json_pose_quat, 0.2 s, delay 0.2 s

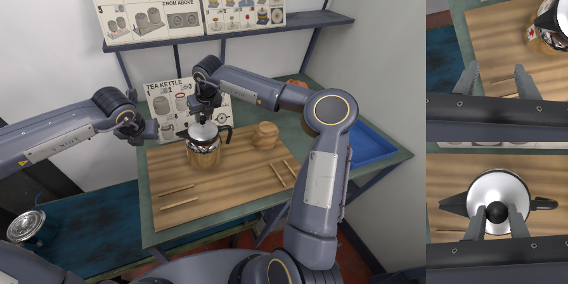R 591 -72 260, 27 7 -96, 24 -97 0, 30. L 497 122 271, 40 -7 -91, -18 -98 0, 51. Base. Head -10 48. Camera 51 -14 720, 66 -12 -74, -18 -98 0
{"right": {"position": [0.591, -0.072, 0.260], "rotation": [0.019, -0.983, -0.119, -0.141], "gripper": 0.030}, "left": {"position": [0.497, 0.122, 0.271], "rotation": [0.018, 0.974, -0.086, 0.207], "gripper": 0.051}, "base": [0.000, 0.000, 0.000], "head": [-0.181, 0.833]}

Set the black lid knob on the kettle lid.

{"right": {"position": [0.591, -0.073, 0.238], "gripper": 0.022}, "left": {"rotation": [0.019, 0.974, -0.086, 0.207]}, "head": [-0.182, 0.832]}
